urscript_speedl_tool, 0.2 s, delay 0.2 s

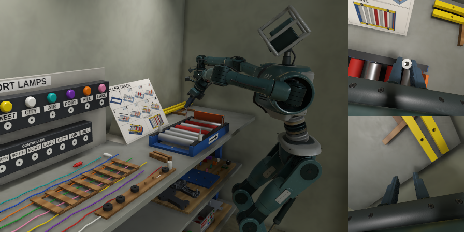R 202 394 2192, 0 100 0, -56 0 83, 30. L 94 407 1712, -45 85 27, 50 0 86, 17. Base. Camera 1365, 1 27 96, 100 -4 0

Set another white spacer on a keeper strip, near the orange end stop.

speedl(in_tool([0.000, 0.000, 0.000, 0.00, 0.00, 0.00]), a=5) # right
rq_move(185) # right
speedl(in_tool([-0.014, -0.001, 0.024, 0.00, 0.00, 0.00]), a=5) # left
rq_move(237) # left
set_base([0.000, 0.000, 0.00])
